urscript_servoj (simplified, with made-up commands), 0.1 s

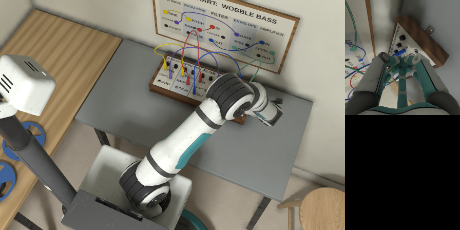R joints 31 49 103 -99 -44 -78, 643 -144 925, 55 47 -69, -82 46 -34, 6, tips 0 -15 145, 6 -5 140, 6 6 141, -5 7 141, -15 2 143. Torso joints 767. Base. Camera -238 -257 2347, 43 22 -88, 41 -91 -3
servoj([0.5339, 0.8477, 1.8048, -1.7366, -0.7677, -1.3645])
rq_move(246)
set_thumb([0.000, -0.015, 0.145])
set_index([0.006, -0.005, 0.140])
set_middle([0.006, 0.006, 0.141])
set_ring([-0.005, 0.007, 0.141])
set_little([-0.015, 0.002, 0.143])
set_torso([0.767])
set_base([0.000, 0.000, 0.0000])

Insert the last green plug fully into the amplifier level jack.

rq_move(255)
set_thumb([0.000, 0.000, 0.136])
set_index([-0.004, 0.001, 0.132])
set_middle([-0.003, -0.005, 0.132])
set_ring([0.003, -0.003, 0.132])
set_little([0.005, 0.001, 0.131])
set_base([0.000, 0.000, -0.0002])
